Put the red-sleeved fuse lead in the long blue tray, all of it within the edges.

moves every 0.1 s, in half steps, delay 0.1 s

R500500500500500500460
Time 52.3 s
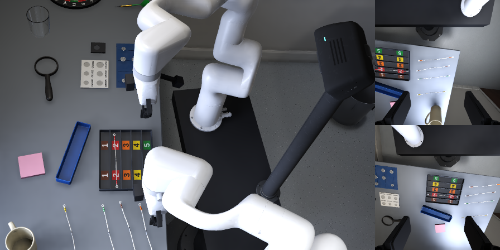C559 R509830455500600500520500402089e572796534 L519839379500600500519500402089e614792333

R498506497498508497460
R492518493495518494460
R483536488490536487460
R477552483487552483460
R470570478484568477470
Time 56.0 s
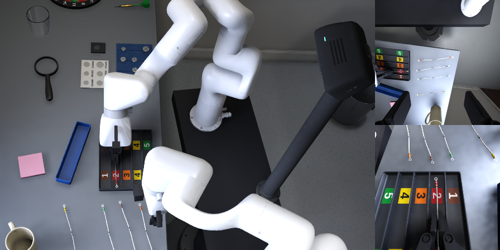C559 R491898441505582443400500492002e565791516 L519839379500600500519500402089e614792333

R500468500
R500446500
R500430500502500499500
R488412501502502499500
R471408502500504500500
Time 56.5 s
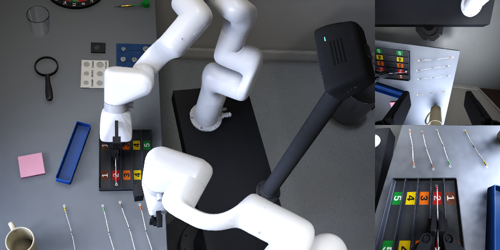C559 R491888441504582443400500492002e570792523 L519839379500600500519500402089e613792333

R444426506500512500500
R417450511502518499500
R399476513502524499500
R396492513500528500500
R407504511498526501500
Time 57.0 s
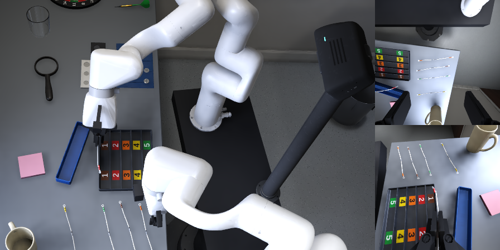C559 R475872443497582443400500505002e569792519 L519839379500600500519500402089e613792333

R420506511498520501500
R443512509498512501500
R465516504501506502500
R484514502
R493510501500502500500
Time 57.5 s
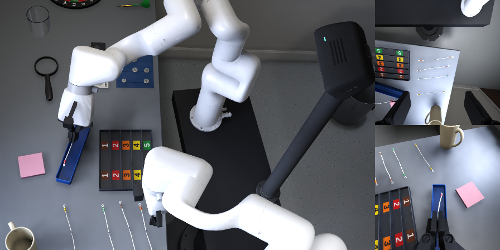C559 R457874445489582444402500520002e561791505 L519839379500600500519500402089e614792333

hold
hold
hold
hold
R503516498
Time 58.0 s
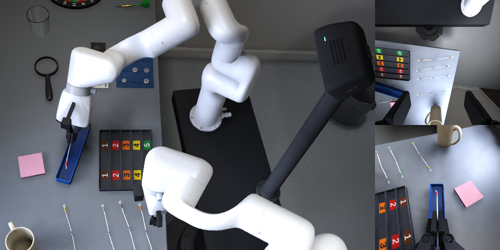C559 R456875445488582444402500521002e560791503 L519839379500600500519500402089e614792333

R505532496498500501500
R505548496
R500552500
R499556498
R500554500
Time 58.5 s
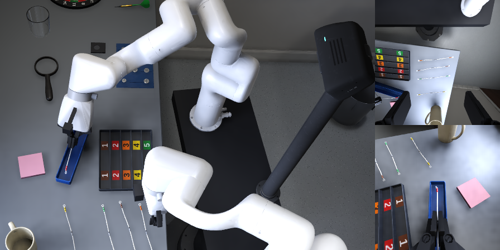C559 R457884445488582444402500520002e558792499 L519839379500600500519500402089e614792333

R498546501
R498544501
R500536497
R500528500e492508476
R500514503
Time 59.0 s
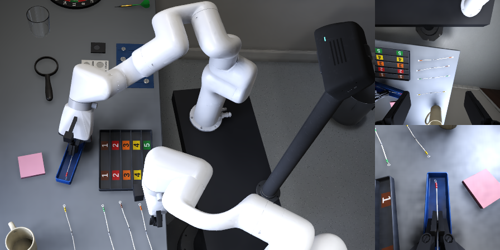C559 R457896445488582444402500520002e554794491 L519839379500600500519500402089e614792333

hold
R500500500
hold
hold
hold
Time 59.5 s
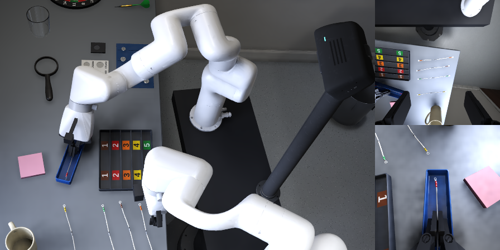C559 R457898445488582444402500521002e554795490 L519839379500600500519500402089e614792333

R500500500500498500510
hold
R500500500500500500500
hold
R500490500
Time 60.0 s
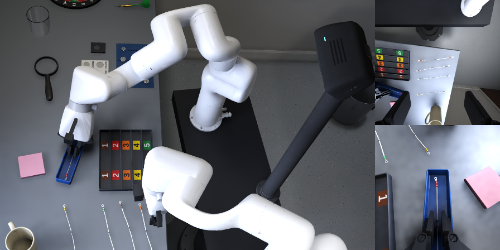C559 R457898445488582444402500520012e553795489 L519839379500600500519500402089e614792333

R500474500
R498448501
R500424500
R500408500
R500404500
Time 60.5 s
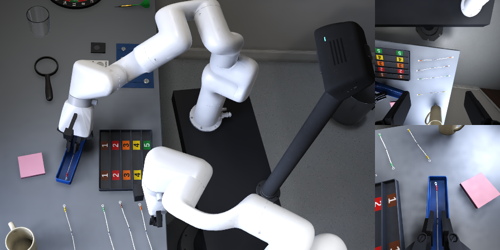C559 R457888445488582443402500520013e557793496 L519839379500600500519500402089e614792333

R500414500500500500540
R500430500500500500540
R500458500502500499540
R500478500502500499540
R502494499500498500540
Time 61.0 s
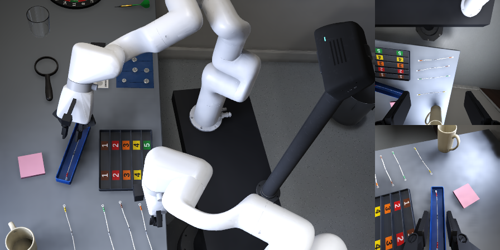C559 R457869445487582444402499521042e562791507 L519839379500600500519500402089e613792333

R500502500500498500528
R500502500
hold
hold
hold
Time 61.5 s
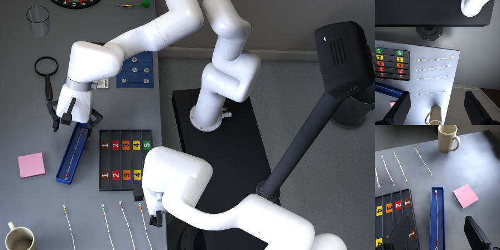C559 R457868445488582444402499520089e562791507 L519839379500600500519500402089e614792333

hold
hold
hold
hold
hold
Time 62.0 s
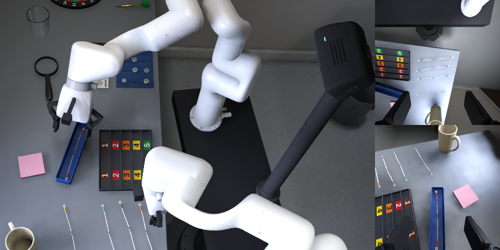C559 R457868445488582444402499520089e562791507 L519839379500600500519500402089e614792333

hold
hold
hold
hold
hold
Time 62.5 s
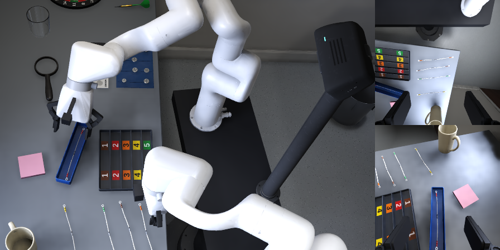C559 R457868445488582444402499520089e562791507 L519839379500600500519500402089e614792333

hold
hold
hold
hold
hold
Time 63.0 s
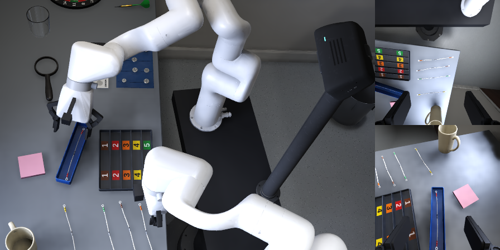C559 R457868445488582444402499520089e562791507 L519839379500600500519500402089e614792333

hold
hold
hold
hold
hold
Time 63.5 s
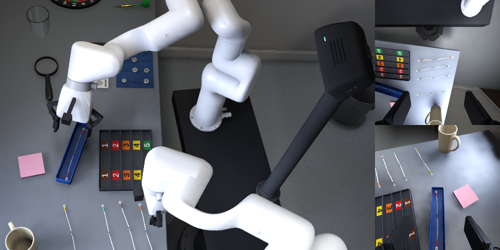C559 R457868445488582444402499520089e562791507 L519839379500600500519500402089e614792333

done
